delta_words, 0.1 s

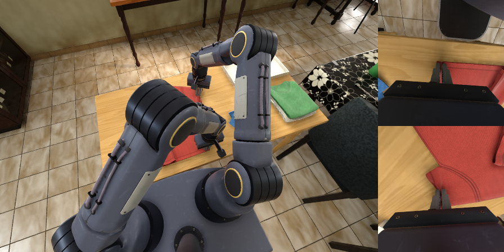R 49 711 588, 0 100 0, -98 0 22, 4. L 79 711 279, 0 100 0, -94 0 -33, 5. Base. Camera 726, 0 88 48, 100 0 0

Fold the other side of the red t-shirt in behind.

R left 1 up 5 tipaway 1 close 4 L left 1 up 1 near 1 tipaway 0 open 1
